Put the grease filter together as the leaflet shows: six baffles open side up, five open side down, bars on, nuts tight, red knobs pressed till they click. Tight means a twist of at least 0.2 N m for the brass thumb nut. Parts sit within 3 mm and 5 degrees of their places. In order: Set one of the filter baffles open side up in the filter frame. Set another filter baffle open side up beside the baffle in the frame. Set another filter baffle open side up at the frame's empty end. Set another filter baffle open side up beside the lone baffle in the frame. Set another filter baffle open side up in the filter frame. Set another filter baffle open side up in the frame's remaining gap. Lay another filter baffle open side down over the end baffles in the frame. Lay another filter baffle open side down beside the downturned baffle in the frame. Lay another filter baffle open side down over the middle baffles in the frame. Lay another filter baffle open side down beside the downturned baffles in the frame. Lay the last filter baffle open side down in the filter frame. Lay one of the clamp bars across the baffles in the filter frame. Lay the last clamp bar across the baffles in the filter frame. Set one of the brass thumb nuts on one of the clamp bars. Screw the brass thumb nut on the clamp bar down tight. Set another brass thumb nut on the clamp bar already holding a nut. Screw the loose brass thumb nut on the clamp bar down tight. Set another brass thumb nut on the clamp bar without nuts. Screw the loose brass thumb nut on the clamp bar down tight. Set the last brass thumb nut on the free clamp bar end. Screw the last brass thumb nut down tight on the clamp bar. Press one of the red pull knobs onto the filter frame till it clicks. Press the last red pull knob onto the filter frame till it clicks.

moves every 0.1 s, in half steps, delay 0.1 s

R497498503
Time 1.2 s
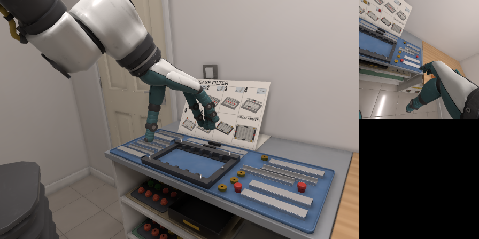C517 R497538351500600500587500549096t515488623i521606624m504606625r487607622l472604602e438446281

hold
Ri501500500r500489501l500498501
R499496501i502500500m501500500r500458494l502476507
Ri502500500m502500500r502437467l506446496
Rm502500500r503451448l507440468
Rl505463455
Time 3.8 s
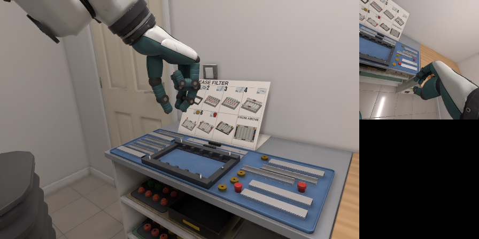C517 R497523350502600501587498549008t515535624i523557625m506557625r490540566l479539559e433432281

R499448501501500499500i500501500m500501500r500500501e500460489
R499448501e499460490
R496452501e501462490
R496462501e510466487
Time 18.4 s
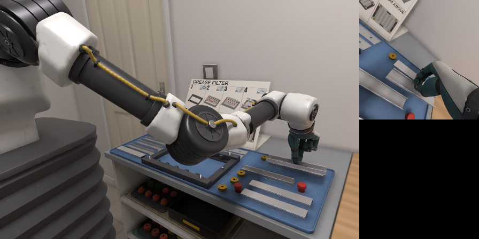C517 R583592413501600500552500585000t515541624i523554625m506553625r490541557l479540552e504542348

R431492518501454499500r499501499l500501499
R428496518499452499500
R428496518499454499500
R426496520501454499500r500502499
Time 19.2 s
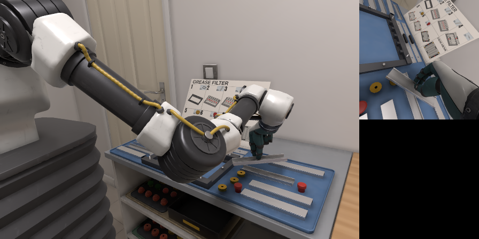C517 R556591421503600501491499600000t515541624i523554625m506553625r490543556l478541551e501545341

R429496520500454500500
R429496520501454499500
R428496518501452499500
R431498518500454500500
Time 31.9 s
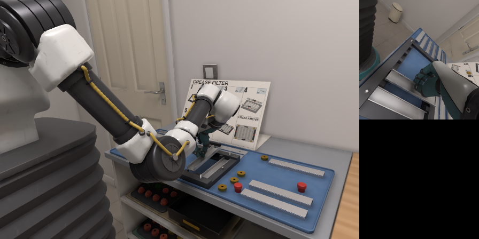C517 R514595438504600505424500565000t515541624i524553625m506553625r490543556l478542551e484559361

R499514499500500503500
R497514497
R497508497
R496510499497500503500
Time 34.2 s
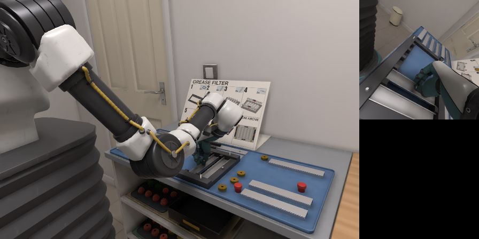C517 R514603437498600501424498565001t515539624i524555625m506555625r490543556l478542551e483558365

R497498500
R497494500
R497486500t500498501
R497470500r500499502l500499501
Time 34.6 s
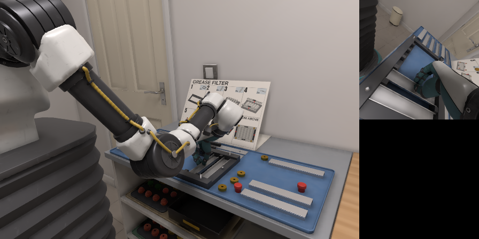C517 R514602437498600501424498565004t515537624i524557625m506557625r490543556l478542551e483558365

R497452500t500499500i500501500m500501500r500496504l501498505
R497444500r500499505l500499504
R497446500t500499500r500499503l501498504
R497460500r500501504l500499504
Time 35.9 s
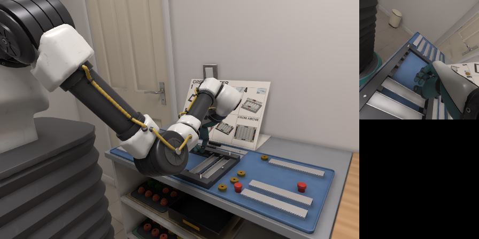C517 R510590441498600501424498565007t514536624i524558625m506558625r490540566l479539559e480557369

B506549506
B507556506
B508561507
R501498499 B508565507
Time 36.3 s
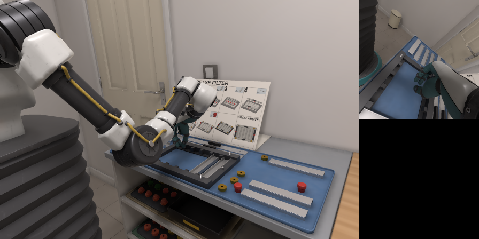C517 R487590458498600500423498563007t514536624i524558625m506558625r490540566l479539559e461557384

B508567507
B509568507
B509568507
B508565507
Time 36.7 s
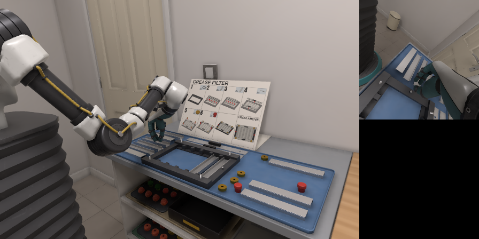C517 R462590478498600500421499562007t514536624i524558625m506558625r490540566l479539559e438557403

B507562507
B507555506
B506547505
B505539504
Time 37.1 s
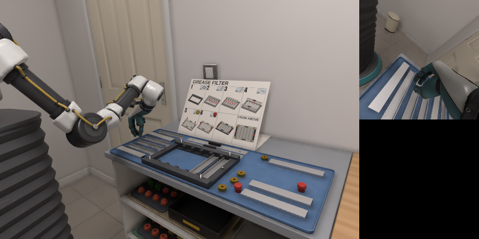C517 R441590493499600500420499560007t514536624i524558625m506558625r490540566l479539559e419556417

B504530504
B503520502
B501509501
hold
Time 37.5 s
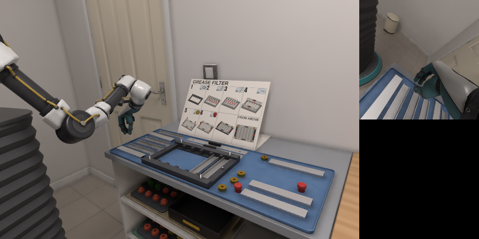C517 R433590499499600500420499560007t514536624i524558625m506558625r490540566l479539559e411556423

hold
hold
hold
hold
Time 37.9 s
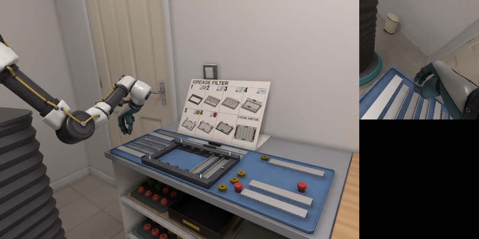C517 R434591498498600500420498560007t514536624i524558625m506558625r490540566l479539559e411556423

hold
hold
hold
R506500500500510500500
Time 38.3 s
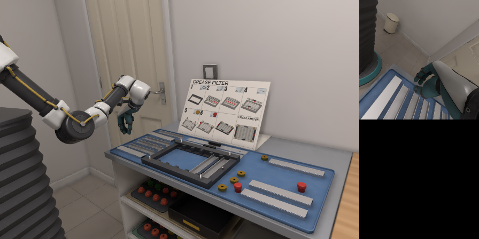C517 R433590499498600500420498560007t514536624i524558625m506558625r490540566l479539559e411557423

R511504503500522500500
R521504504500534500500
R528500506500544500500
R531498506499550499500
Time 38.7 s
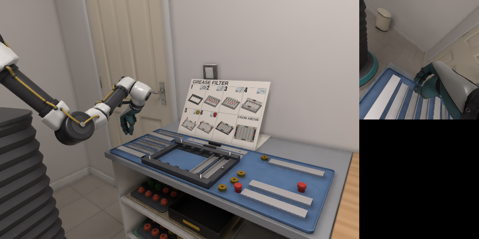C517 R437591500498600500432498573007t514536624i524558625m506558625r490540566l479539559e412557419

R533498507500552497500
R535498507501554499500
R535496507501554499500
R535496507499554499500
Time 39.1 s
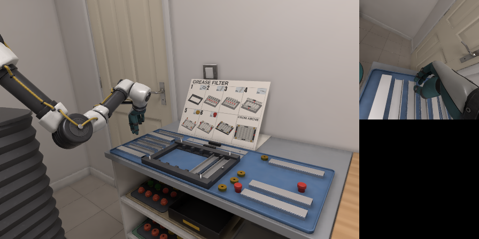C517 R445592501498600501465499594007t514536624i524558625m506558625r490540566l479539559e412557415

R534496509499554499500
R534498509500556500500
R534498509501556499500
R533498507500554497500
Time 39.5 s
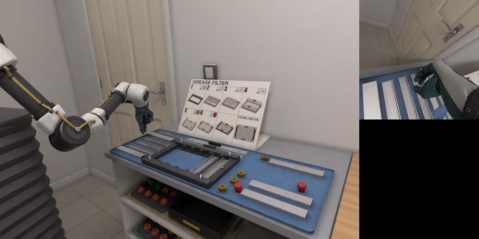C517 R454591503499600501510499600007t514536624i524558625m506558625r490540566l479539559e409559415

R533498507499552499500
R533502507499552499500
R531508509499550499500
R527514507499542499500
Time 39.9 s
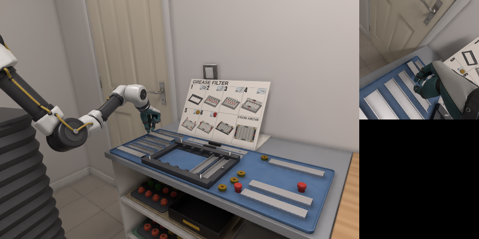C517 R461593505499600501546500589007t514536624i524558625m506558625r490540566l479539559e405561420

R521516504499534499500
R514514503499526499500
R510508501500518497500
R504502501500510497500
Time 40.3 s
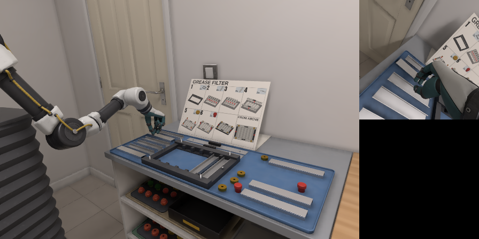C517 R465596506500600500563500578007t514536624i524558625m506558625r490540566l479539559e402561424

hold
hold
hold
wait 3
R500514497
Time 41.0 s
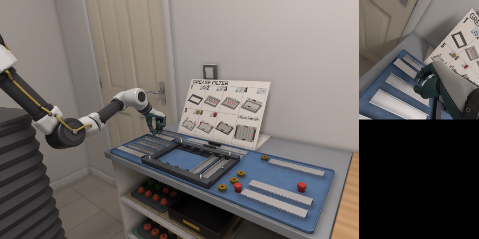C517 R465596506500600500564500577007t514536624i524558625m506558625r490540566l479539559e402562424

R503530494
R501532493
R499524496
R497514500
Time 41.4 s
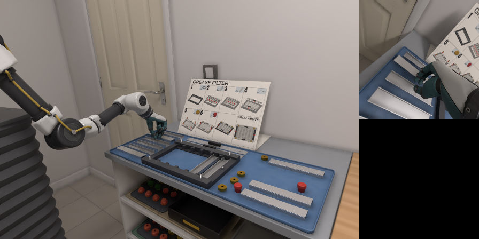C517 R466602505500600500564500577007t514536624i524558625m506558625r490540566l479539559e401562424

R497508500
hold
hold
Rt501505500i500495500m500495500
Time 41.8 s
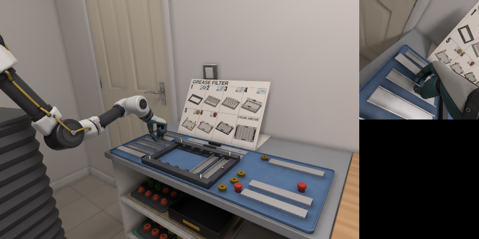C517 R466604505500600500564500577007t514536624i524558625m506557625r490540566l479539559e401562424

hold
Rt500505500i500494500m500495500
Rt500502499i500498499m500499499
Rt501507497i499497498m500497498r500500499l500501499
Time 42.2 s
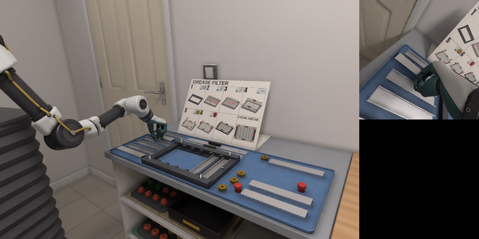C517 R466604505500600500564500577000t515539625i524554626m506554626r490540566l479539559e401562424

Rt502513495i498495497m500495497r500500497l500500498
Rt502514495i498494498m500494497l501500497
R497488500r500500497l501500497
R497476500i499493498r500500497
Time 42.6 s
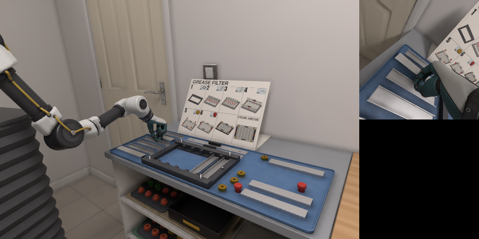C517 R466604505500600500564500577000t515541624i523554625m507553625r490540563l479539557e401562424

R499458499r500500497l500500498
R499446499500502500500r500500497l500500498
R501448493500510500500
R504458484499518501500m499494497r500501497l500501498
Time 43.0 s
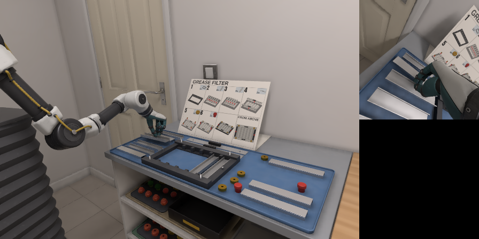C517 R466596505500600500565500576000t515541624i524553626m507553625r491540560l479539554e402561423

R509472472499528501500
R513482465497538500500
R516490459497544500500i498494497r499501499l500501499
R516494456497546500500
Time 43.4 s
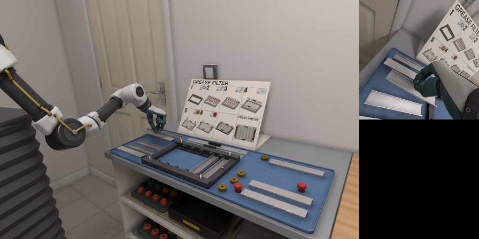C517 R469591497499600499583501555000t515541624i524553625m506553625r490541557l479540552e402562422

R516496456499546499500
R517496458499546499500r500501499l500501499
R517496458497546500500
R516496456496546499500
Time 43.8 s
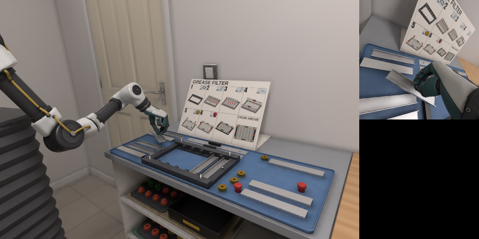C517 R473591488499600498597501524000t515541624i524553625m506553625r490542556l478542551e403562420

R516496456496546499500
R517498458497546500500
R517496458497546500500
R516496456497546500500
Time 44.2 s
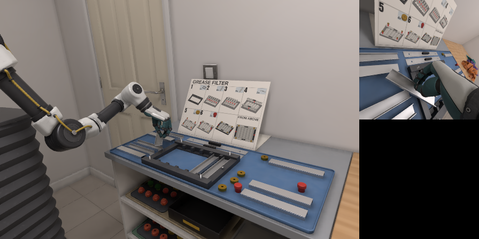C517 R477591480498600497600501495000t515541624i524553625m506553625r490542556l478542551e404561421

R517496458497546500500
R517496458497546500500
R516498459497544500500
R514500460497542500500
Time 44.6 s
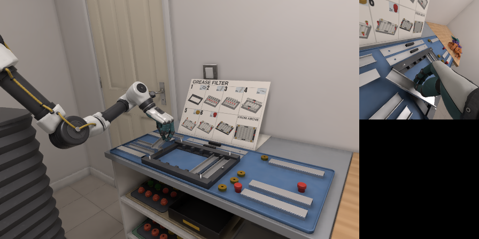C517 R481591471497600496592501461000t515541624i524553625m506553625r490542556l478542551e408559422

R511502466497536500500
R509504472497530500500
R507502479497522500500
R504502484499516499500
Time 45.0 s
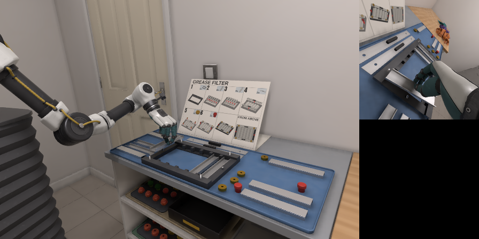C517 R483592464496600496580500440000t515541624i524553625m506553625r490542556l478542551e411557423

R500506492500508500500
R497512497
R497508500
hold
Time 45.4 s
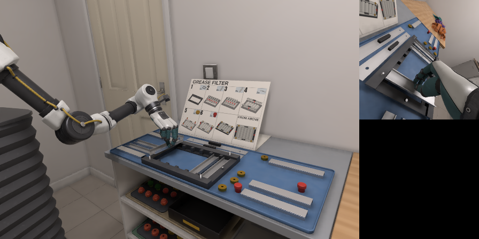C517 R484595462496600496576500435000t515541624i524553625m506553625r490542556l478542551e411557423

hold
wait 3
R496506499
R496514499501500499500
R497514500
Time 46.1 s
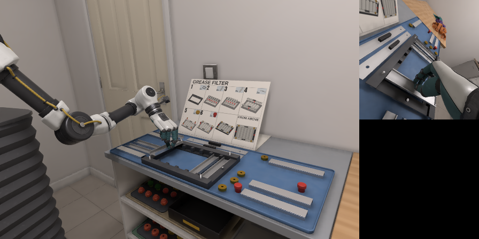C517 R484597463496600496577500436000t515541624i524553625m506553625r490542556l478542551e410557423

R499510501
R499510501504500496500
R497514500507500493500
R494518497507500493500
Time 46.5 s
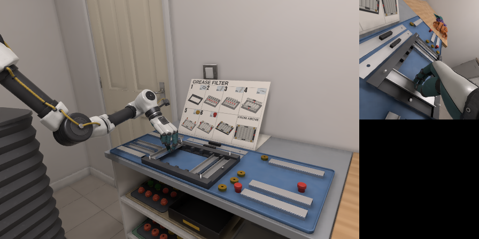C517 R484600463499600498576500436000t515541624i524553625m506553625r490542556l478542551e409558422

R496516499
R497510497503500497500
R499500499501500499500
hold
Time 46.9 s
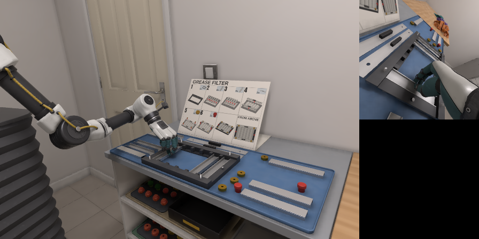C517 R484603463501600501576500436000t515541624i524553625m506553625r490542556l478542551e407559420

hold
R497496500t501512495i499494498r500501500
hold
Rt500509497i499496499m499495498
Rt500503499i499499499m500498499
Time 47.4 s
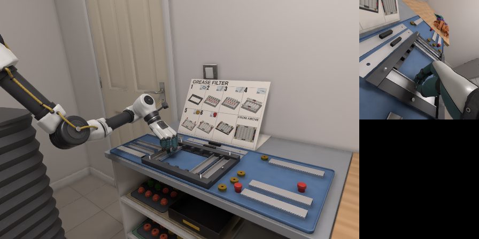C517 R484603463501600501576500436000t515541624i524553625m506553625r490543556l478542551e408559420

Rt500499500i500501500m500501500r500499500
Rt500497500i500503500m500503500
Rt500497500i500503500m500504500
hold
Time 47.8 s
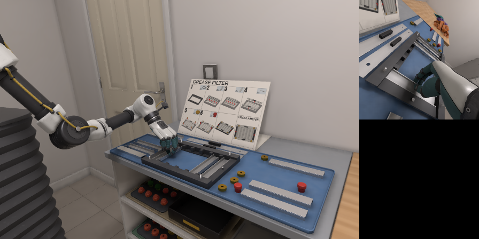C517 R484603463501600501576500436002t515538624i524555625m506555625r490542556l478542551e408559420

Ri500502500r500499503l500499503
Rt500499500m500501500r500499504
Ri500501500r500498504l501498506
R499488499t500499500r500499506l500499503
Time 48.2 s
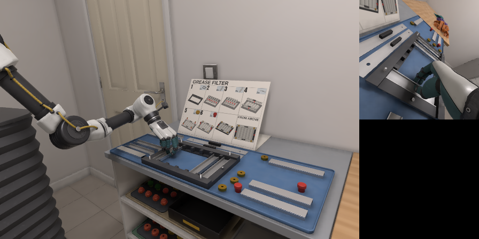C517 R484603463501600501576500436006t515536624i524558625m506558625r490541559l478541553e408559420

R497478500l500500503
R497460500l500500502
R497448503r500500502
R493454507500490500500
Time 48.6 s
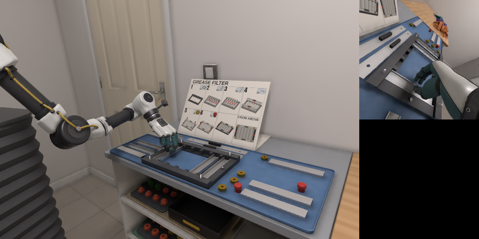C517 R484597463501600501576500436007t515536624i524558625m506558625r490540565l478540558e409558419

R486468514500480500500l500500501
R479480521500468500500
R473488530500458500500
R470492535500452500500l501499501
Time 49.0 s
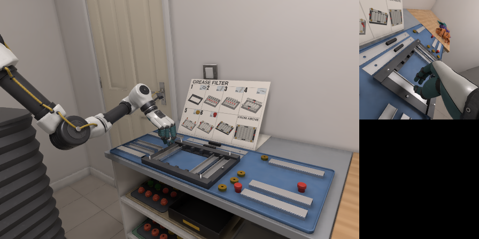C517 R481592466501600501587500450007t515536624i524558625m506558625r490540566l478540559e407560417

R467496538500448500500
R467496538500446500500
R469498537500448500500
R469498537500448500500
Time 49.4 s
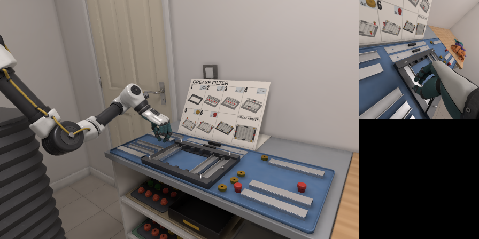C517 R474591475500600500600500490007t515536624i524558625m506558625r490540566l479539560e403563414

R467498538500448500500
R467496538500448500500
R467496538500448500500
R469496537500448500500
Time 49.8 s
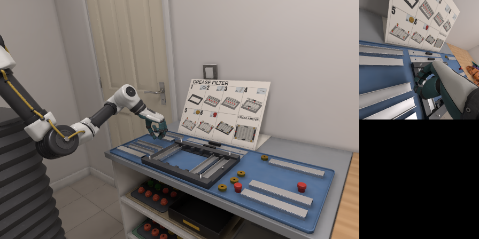C517 R468591482500600500597500524007t515536624i524558625m506558625r490540566l479539560e400564412

R469498537500448500500
R470502535501452501500
R472508534501454501500
R476514530501460499500
